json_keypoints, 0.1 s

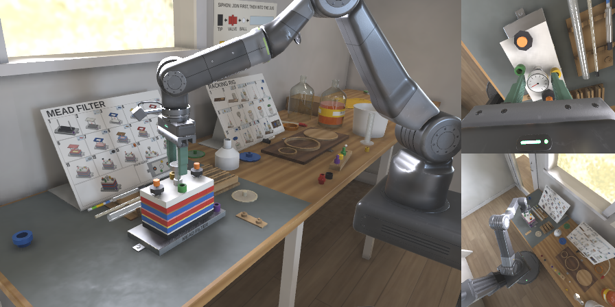R 523 417 172, 0 0 -100, 96 -29 0, 47. Base. Camera -84 972 522, 58 -73 -36, -78 -63 3
{"arm": {"points": [523.8, 417.1, 292.1, 491.5, 426.4, 172.2, 555.2, 406.9, 172.0]}, "base": [0.0, 0.0, 0.000]}

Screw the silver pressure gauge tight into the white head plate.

{"arm": {"points": [522.9, 416.9, 292.0, 489.7, 410.2, 172.2, 555.0, 423.2, 171.8]}, "base": [0.0, 0.1, 0.000]}
